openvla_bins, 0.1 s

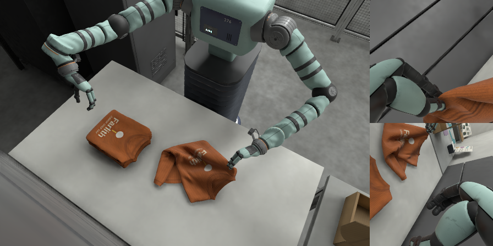R -362 -71 902, -20 80 57, 86 42 -29, 46, tips 13 10 104, 18 69 105, 3 69 105. L 175 162 961, -60 70 38, 58 5 82, 0, tips 12 -30 105, 18 -42 105, 3 -43 107. Base. Camera 1028, 2 -53 -85

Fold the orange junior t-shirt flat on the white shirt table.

128 128 128 128 128 128 146 128 128 128 128 128 128 128 128 128 128 128 128 128 128 128 0 128 128 128 128 128 128 128 128 128 128 151 128
